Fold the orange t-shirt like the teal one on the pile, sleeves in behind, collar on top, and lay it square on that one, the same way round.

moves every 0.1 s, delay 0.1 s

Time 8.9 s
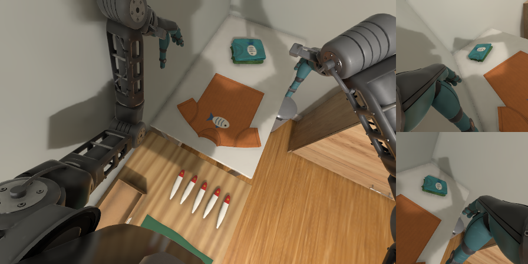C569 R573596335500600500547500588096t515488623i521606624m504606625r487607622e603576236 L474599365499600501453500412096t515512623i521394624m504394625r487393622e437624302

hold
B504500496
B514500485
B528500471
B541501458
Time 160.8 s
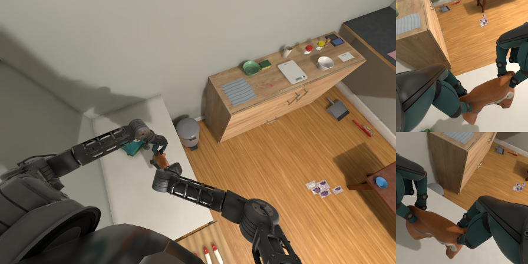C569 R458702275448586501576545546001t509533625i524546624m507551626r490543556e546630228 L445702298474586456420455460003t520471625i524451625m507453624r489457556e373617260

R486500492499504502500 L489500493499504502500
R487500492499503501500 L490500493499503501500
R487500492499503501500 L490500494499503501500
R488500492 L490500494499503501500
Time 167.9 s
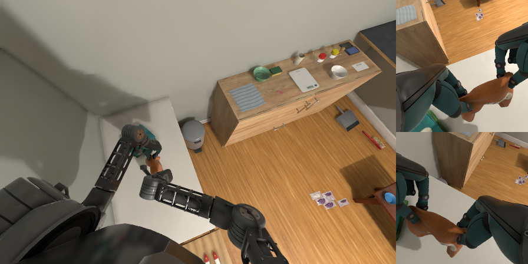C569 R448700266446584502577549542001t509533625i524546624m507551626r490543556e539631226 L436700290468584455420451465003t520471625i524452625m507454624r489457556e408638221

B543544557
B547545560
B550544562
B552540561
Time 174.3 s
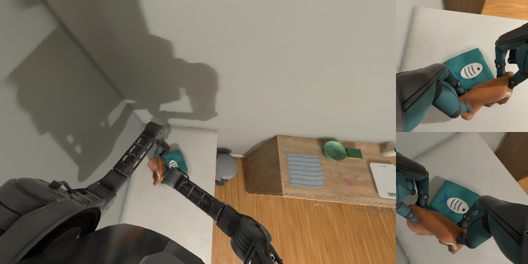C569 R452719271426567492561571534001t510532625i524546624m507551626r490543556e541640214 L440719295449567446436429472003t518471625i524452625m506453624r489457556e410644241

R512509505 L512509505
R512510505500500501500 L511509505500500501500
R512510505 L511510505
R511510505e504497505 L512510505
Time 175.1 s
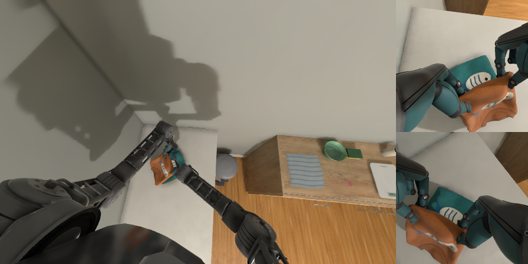C569 R462727276425566492560572534001t510532625i524546624m507551626r490543556e544639216 L450727300449566446437428472003t518471625i524452625m506453624r489457556e416644251

R508510504 L509511504
R509510504 L508510504500500500500
R508510504499500501500 L507510503
R508511503 L508510503e507498511
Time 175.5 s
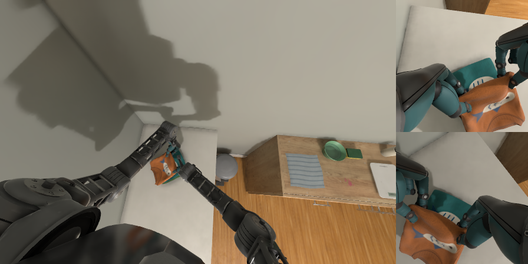C569 R465731278425566492560572534001t510532625i524546624m507551626r490543556e544638217 L453732301448565445437427472003t518471625i524452625m506453624r489457556e421644255

R507510503 L507510503e505498513
R506510503 L505509504500500501500e505498512
R505510503 L505509502e507498510
R505509502 L506509503e509498508
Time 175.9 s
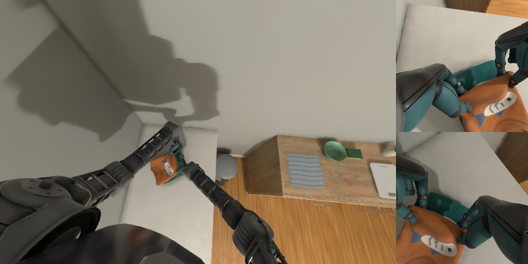C569 R468735279425565491559573533001t510532625i524546624m507551626r490543556e542638218 L456736302448565445437427473003t518471625i524452625m506453624r489457556e423644260

R504508502 L505508502
R505507501 L504507502
R502504501500500501500 L502504501
hold
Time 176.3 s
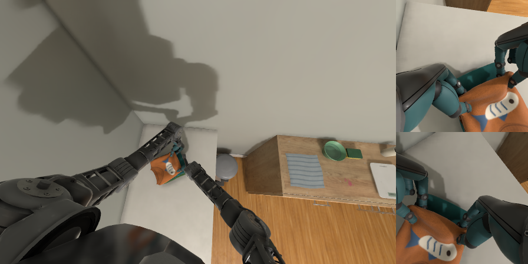C569 R470740280425565491560573533001t510532625i524546624m507551626r490543556e540637219 L458740304447565445438427473003t518471625i524452625m506453624r489457556e427643263

R500500500500500500500
hold
hold
hold
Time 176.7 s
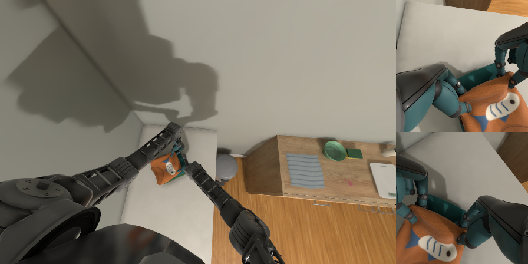C569 R470740280424565491559573533001t510532625i524546624m507551626r490543556e539637219 L459740304447565445438427473003t518471625i524452625m506453624r489457556e427643263

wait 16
R501501501 L501501501
R503502502 L503502503
R504503503 L504503503
R504503503 L505503503
R504504503 L504504503
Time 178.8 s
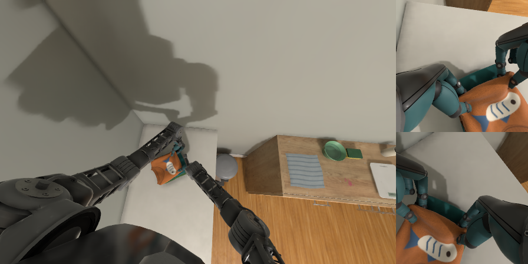C569 R471741281424565491559574533001t510532625i524546624m507551626r490543556e539637219 L460741305448565445438427473003t518471625i524452625m506453624r489457556e429643264

R504504503 L504503504
R504503503500501500500 L503503503
R503502502e500497505 L503503502500501500500
R502502501e501498505 L502502501
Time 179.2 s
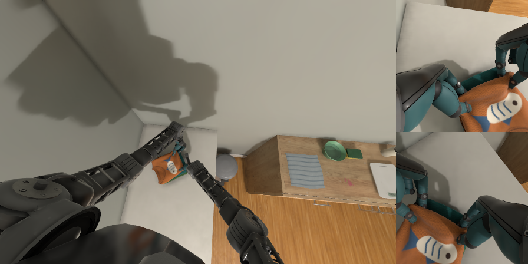C569 R473742282424565492559574533001t510532625i524546624m507551626r490543556e537637220 L461742306448565445438427473003t518471625i524452625m506453624r489457556e432642267

hold
hold
hold
hold
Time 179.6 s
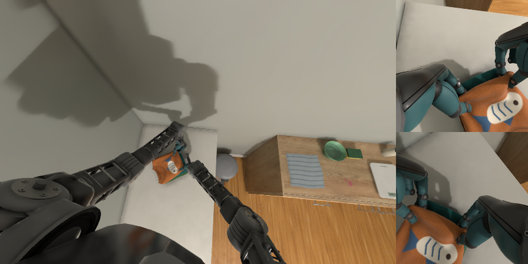C569 R473743282424565492559574533001t510532625i524546624m507551626r490543556e538636221 L462743306447565445438427473003t518471625i524452625m506453624r489457556e433641267

R500499500t509537484m497483490 L500499500t501464485i494516492
R500498500t507525491i498498499m499493495r500499502 L500498500t499475491i498506497m500503497r501501502
R500497500t505502498i501514502m499513499r500499505 L500498500t498496498i501487501m501485501r501501505
R500497500t505484500i500528502m500526500r500498509 L500497500t497512500i500475501m501472502r501503507
R500497500t504479501i501526500m499524500r500498508 L500497500t497517500i499473500m500476501r500502507
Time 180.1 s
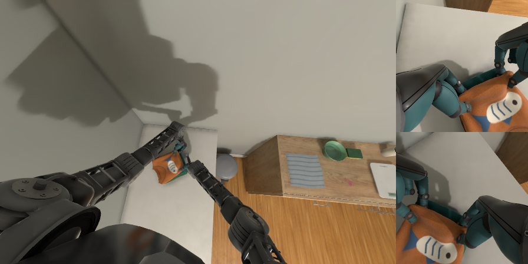C569 R473742282424565492559574533004t511534624i525551626m507554625r490542558e539636221 L462742306447565445438427473006t518470624i525448626m506449624r490458558e432642267

Rt502480500i498517498m499522500r500499505 L500497500t498517500i498480499m499480500r500501505
R503500499t500493499i499509498m499520500 L500498499t499507500i499491499m499482500r500500503
R503499499i499503499m499518500r500500501 L500498499t500501500i500498500
R502499499t500502500m499514501 L501498500m500491500r500500501
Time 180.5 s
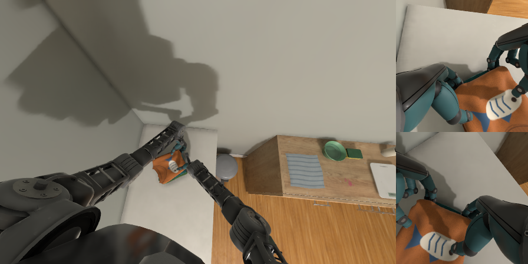C569 R473740283424565492559573533047t515514624i524577625m506575623r490540566e540636221 L462741306447565445438427473048t515486624i523421625m506423624r490460565e431642266

R501499499m499510501 L501498500
R502499500i500500501m499508502 L501497500
R503498500m500506502 L502497500m500499501
R504498501m500504502 L502497501m500503501
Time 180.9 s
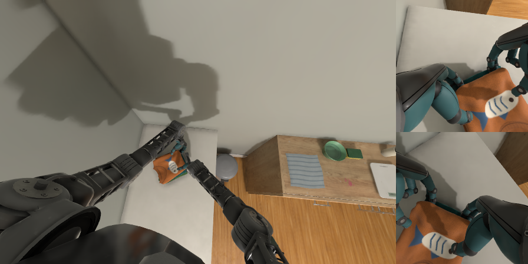C569 R473739283424565492559573533051t515515624i524578625m505583624r490540566e541636220 L462740306447565445438427473051t515485624i524422626m506415624r490460566e431642266

R505498501m501502501 L503497502m500506501
R504498501m501500501 L503497502m500506500
R503498501m501499501 L504498502
R503498502m500497501 L504498502
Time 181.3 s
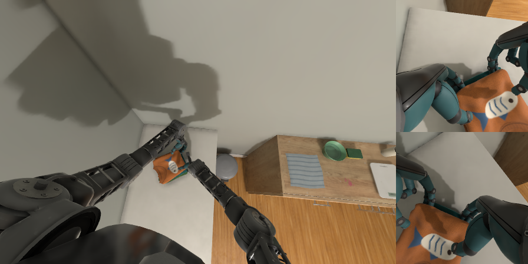C569 R475738283424565492560573533051t515515624i524578626m506585626r490540566e543637220 L463738307447565445438427473049t515485624i524422626m506420625r490460566e431642266

R504498503m500495499 L504497502
R505498502m500495499 L504498501
R505498502m500496499 L505499502
R506499502 L506499503
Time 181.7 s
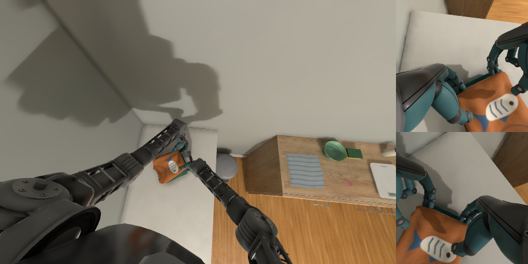C569 R476738284424565492559574533049t515515624i524578626m506581626r490540566e545636220 L464737308447565445438427473048t515485624i524422626m506422625r490460566e432642267

R506499503 L506499503
R506499503 L506499503
R506499503 L507499503
R506499503 L507498503
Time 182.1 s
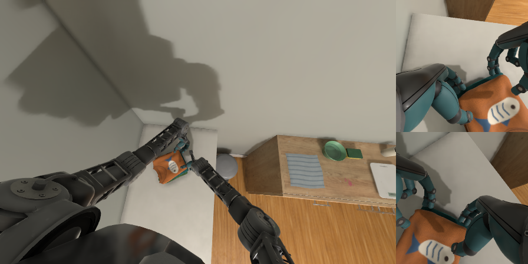C569 R479737285424565492559574533048t515515624i524578626m506578625r490540566e546636220 L467737309447565445438427473048t515485624i524422626m506422625r490460566e434641269

R506498503 L506498503
R506498503 L505499503
R506499503 L505499503
R505499502 L505499502
